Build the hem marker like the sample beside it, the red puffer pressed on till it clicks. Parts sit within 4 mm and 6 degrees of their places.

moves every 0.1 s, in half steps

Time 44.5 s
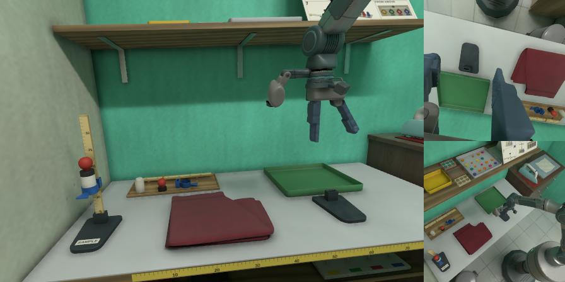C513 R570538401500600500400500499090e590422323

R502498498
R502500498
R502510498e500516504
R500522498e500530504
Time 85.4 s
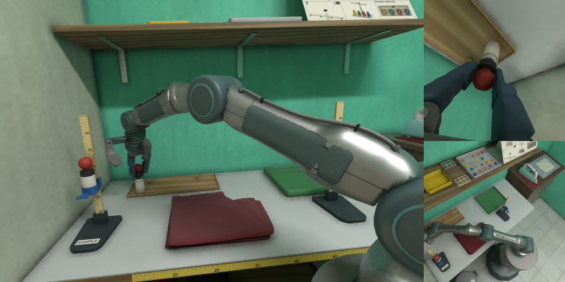C513 R415579466474589537418500442034e502505379

R502504497
R503510495
R503508495
hold
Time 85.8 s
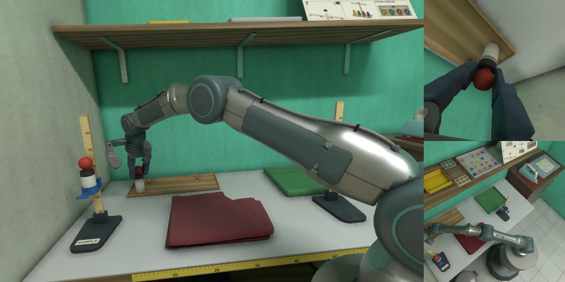C513 R415581465474589537418500442034e502505379

hold
R502504497
R502510497
R501512498
R503510500502500501500
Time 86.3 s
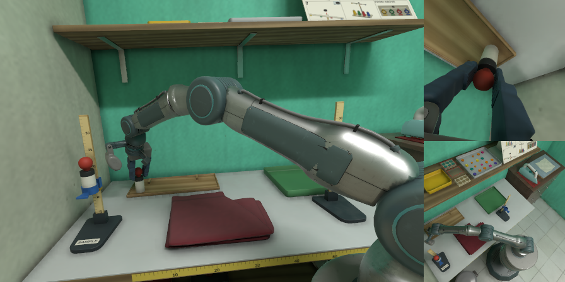C513 R414583465474589537418500442034e501506379

R503510500
R504516498
hold
hold
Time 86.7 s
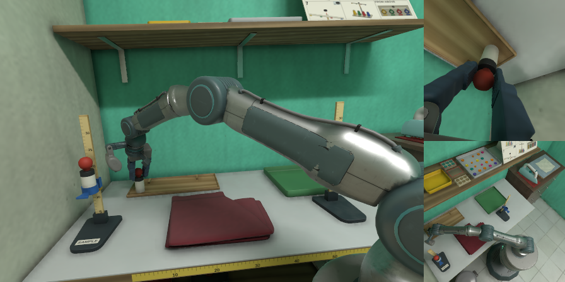C513 R414583465473588538418500442034e501506379

hold
R504508498
R503500500
R503490500500500500500
R503482500502500501500
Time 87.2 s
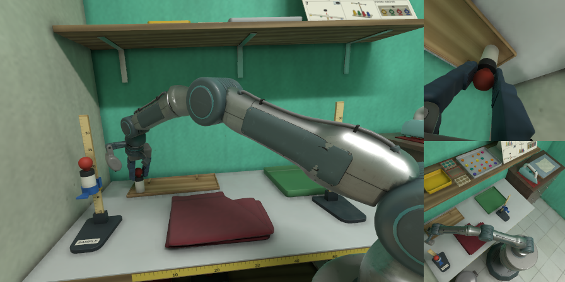C513 R414583465474589538418500442034e501506379

R503472500
R504472498
R504482498
R504492498
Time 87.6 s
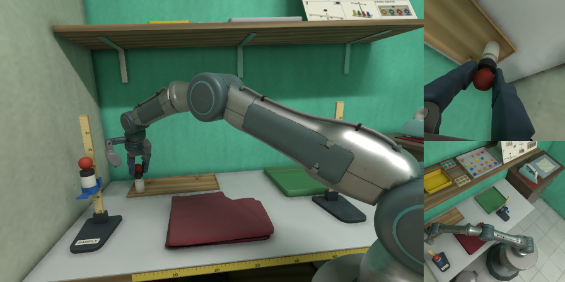C513 R414579465473588538418500442034e502504379

hold
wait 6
R501504498
R501512498
hold
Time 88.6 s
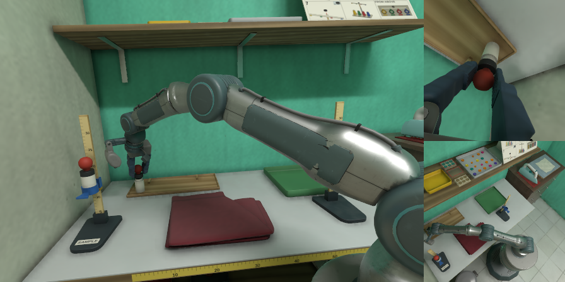C513 R414581465473588538418500442034e502505379

R504500498
hold
hold
R501504498
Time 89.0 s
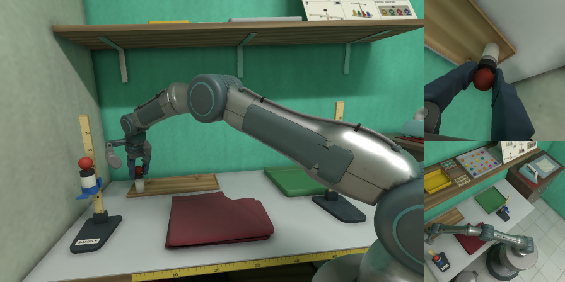C513 R414581465473588538418500442034e502504379

R501512498
R503516500
R504514498497500500500
R504514498
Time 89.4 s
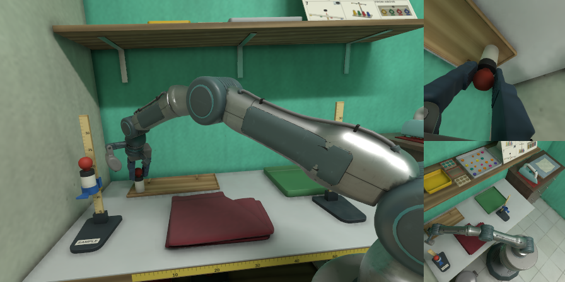C513 R414583465473588538418500442034e501506379

R504520498
R504522498
R504524498
hold
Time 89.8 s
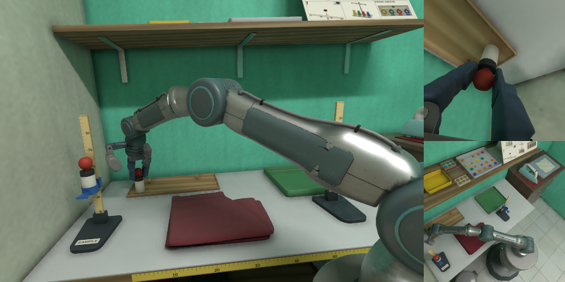C513 R414583466473588538418500442034e501507380

R504524498
hold
hold
hold
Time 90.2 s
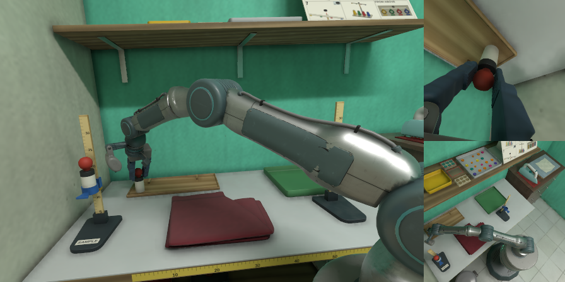C513 R414584466473588538418500442034e501507380

R504514498
R503504500500500500500
R503494500
R504484501
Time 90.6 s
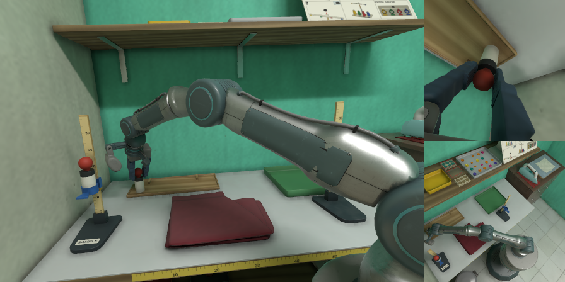C513 R414584466474589538418500442034e501507379

R506472499
R504466498
R502476497
hold
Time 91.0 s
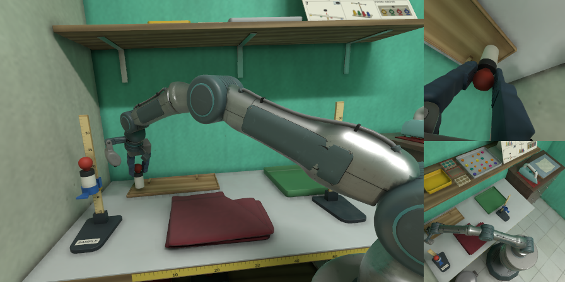C513 R414579466473589538418500442034e502505379

hold
hold
R515482496
R527470492498500499500
R552468485493498495500
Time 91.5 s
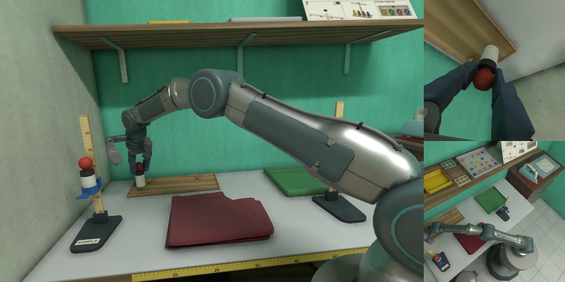C513 R416576465473589538418500442034e504501378

R572478478491496491500
R591480472489496492500
R604478467487496491500
R609476467489496492500
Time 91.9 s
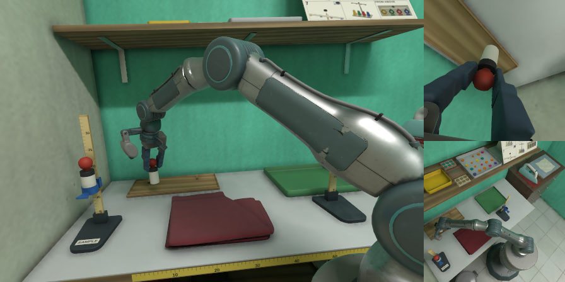C513 R431573461477592532420500440034e514485375

R609476465489496492500
R610476466489496494500
R610478466489498494500
R609478466491498495500
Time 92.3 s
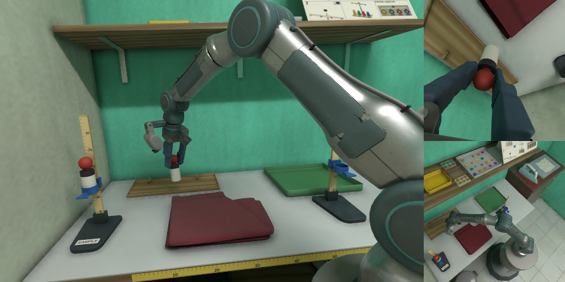C513 R457568453480595523422499438034e527471370

R609476467491500498500
R609476467493500499500
R608476469493502499500
R608476469
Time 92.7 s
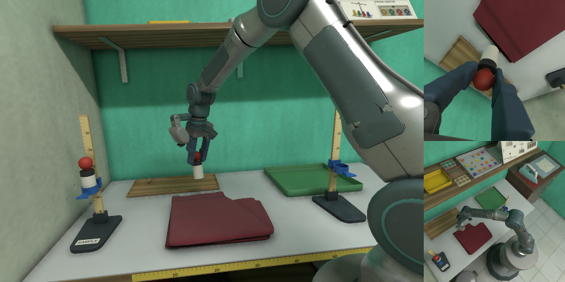C513 R480564446480596519422496438034e541460363

R607476468496504499500
R607476468497506500500
R607476470499506502500
R607476469500506503500
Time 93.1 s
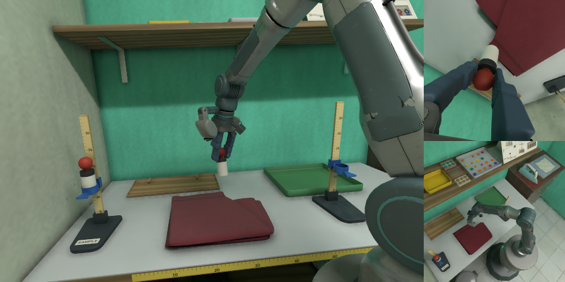C513 R503559439480596518420494441034e554452353

R607476468500508503500
R607476469500510503500
R607476471503512502500
R607476471505514503500
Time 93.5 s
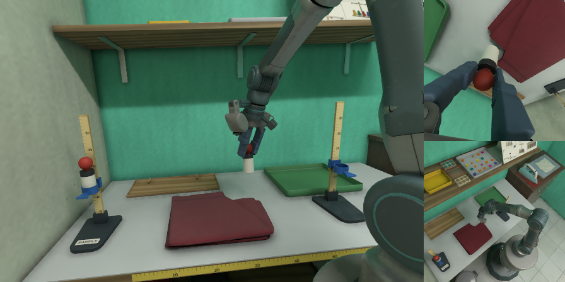C513 R522555433478595520417492445034e565446341

R607476472505514503500
R607476472506516501500
R607476472509518501500
R607476470509518500500
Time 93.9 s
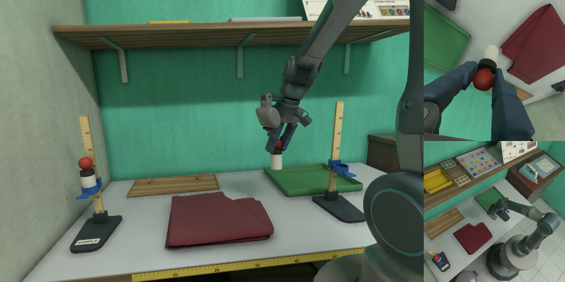C513 R548550426478593528411492456034e571444326

R608476471509520500500
R607476472512522499500
R608476474512522496500
R608476472512524496500
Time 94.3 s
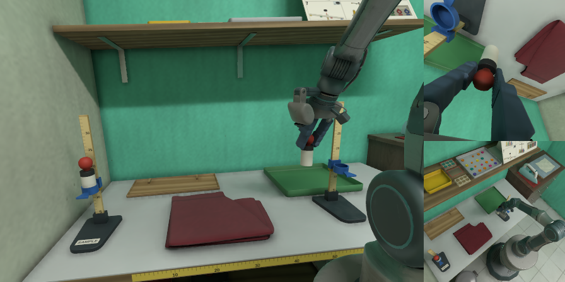C513 R571546420482590539405494469034e571444312

R608476472512524496500
R600480478512524495500
R587488488509520496500
R559504511507514495500
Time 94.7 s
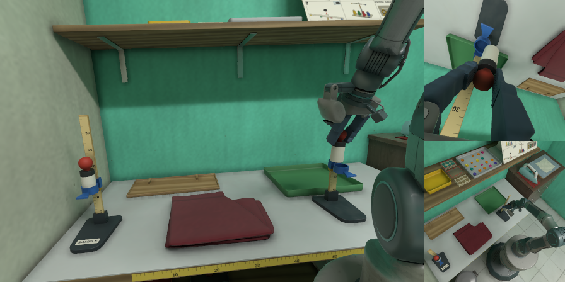C513 R591543416490587548401498484034e567444306

R532516529503508496500
R512514526500504498500
hold
hold
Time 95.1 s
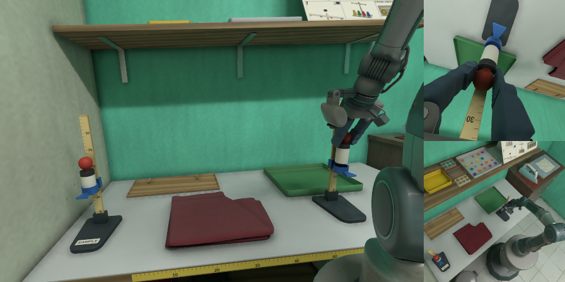C513 R596545420493587550401499488034e569444311

hold
hold
hold
R498496498
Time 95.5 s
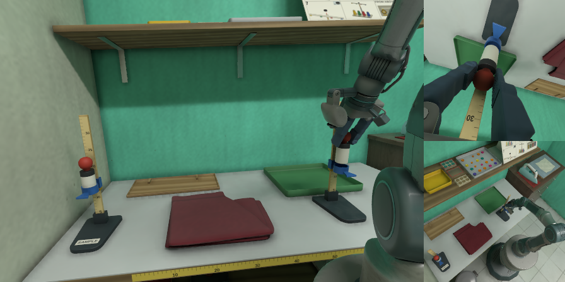C513 R595545420493586550401500488034e569444311

R496496498
hold
R498498498
hold
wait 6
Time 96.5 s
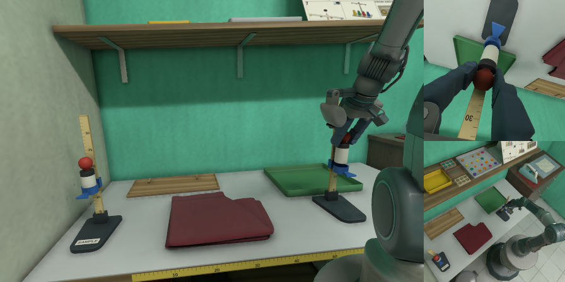C513 R595545420493586550401500488034e569444311

R503506494
R503514492
R503510494
hold
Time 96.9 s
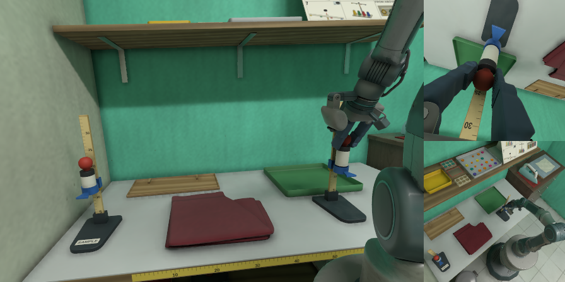C513 R596547420493586550401500488034e570444312

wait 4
R499498496
hold
hold
R500496496
hold
R500502498
R502510500
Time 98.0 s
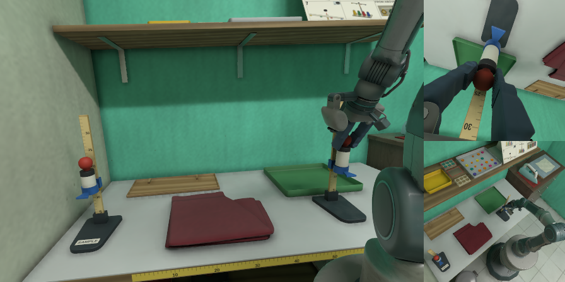C513 R596548420493586550401500488034e570444312

R501514504
R499510508
R497506508
R498504502
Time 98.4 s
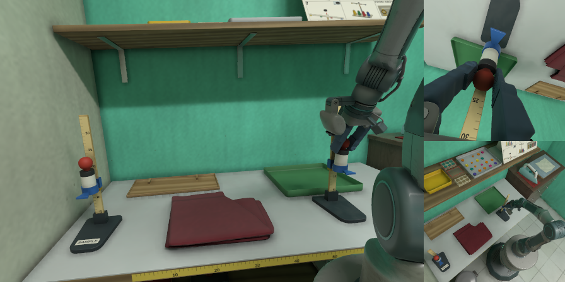C513 R595551421493587550401499488034e571444315

R499504496
R499506492
R501504492
R501500494
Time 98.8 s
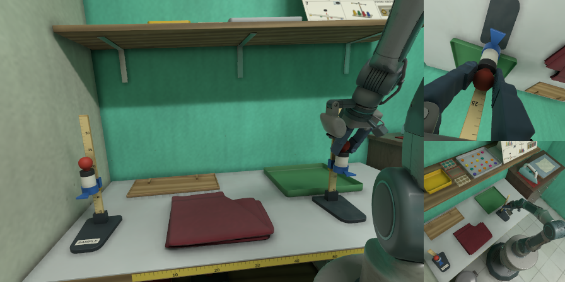C513 R596552421493586550401500488034e571444315

hold
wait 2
R498498498500500500520
hold
hold
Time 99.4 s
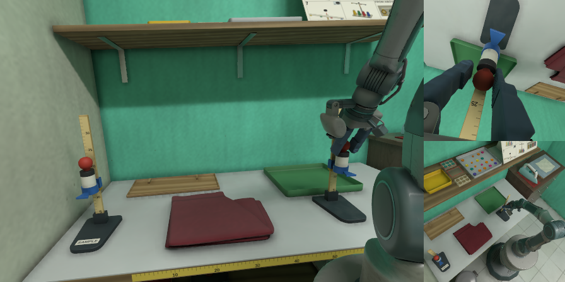C513 R595552420493586550401500488041e571443315

hold
R498498498
R494498497
R493494495500500500516
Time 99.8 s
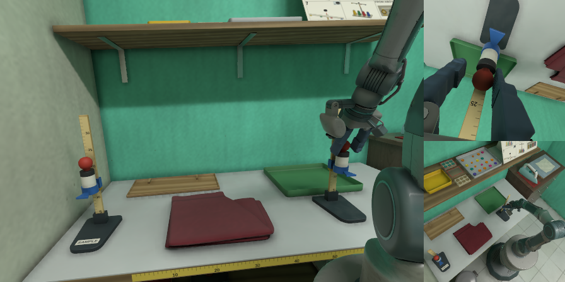C513 R595552420493586550401500488054e571444315

R495490491
R498484482
R502478468
R504466452
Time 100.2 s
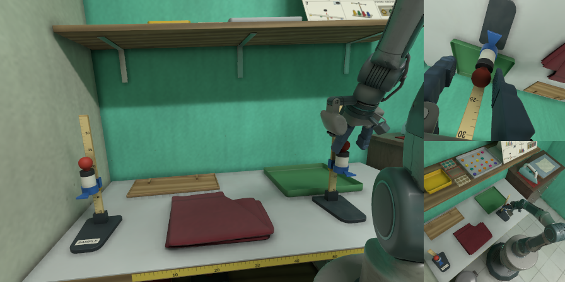C513 R595550417493586550401500488070e569444310

R508456436
R509450429
R507450426
R506456434
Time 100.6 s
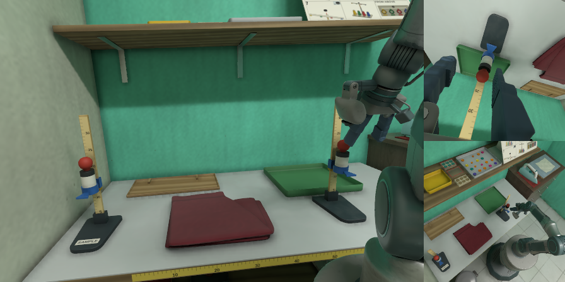C513 R596540403493586550401500488070e559447294

R506464448
R504476466
hold
hold
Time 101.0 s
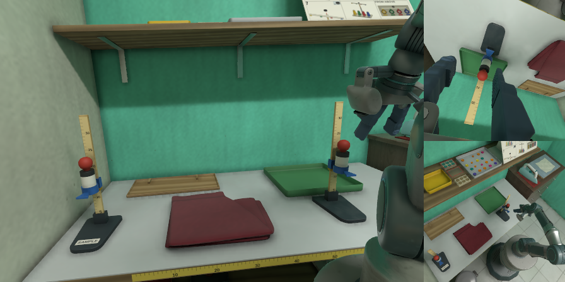C513 R597535395494586550401500488070e553450287

R502500500
hold
hold
hold
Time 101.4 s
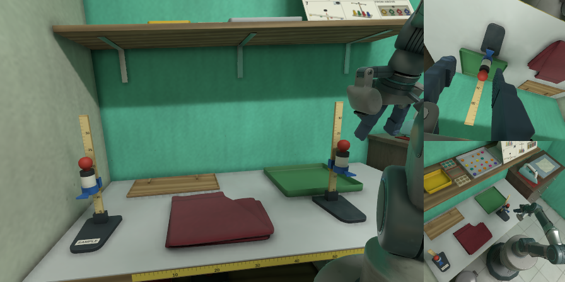C513 R597535395493587550401500488070e553450288

hold
hold
hold
hold
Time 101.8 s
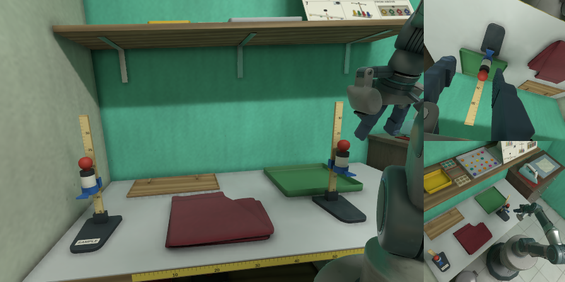C513 R597535395494587550401500488070e553450288

done
